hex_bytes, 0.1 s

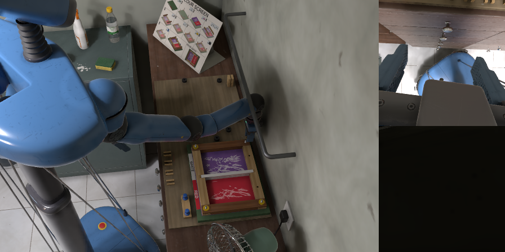R 262 1451 1128, 0 100 1, 12 1 -99, 23. L -269 1421 1090, 57 82 0, 0 1 -100, 94. Base. Camera 1547, 0 77 63, 100 0 0

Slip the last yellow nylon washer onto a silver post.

800800800800800800CEA800800800800800800000800800800
